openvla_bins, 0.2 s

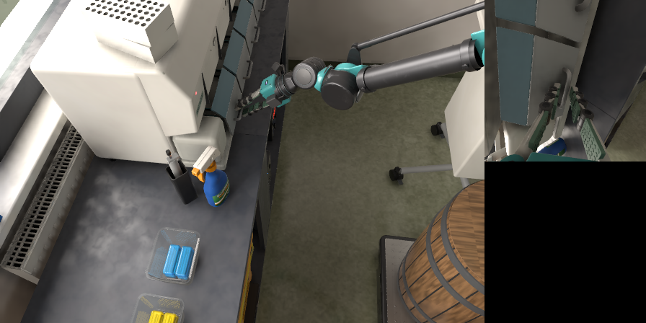R 5 -166 1186, -69 28 67, 71 47 53, 21. Camera 1763, -9 -54 -84

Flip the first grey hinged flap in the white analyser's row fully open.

128 128 128 128 128 128 0
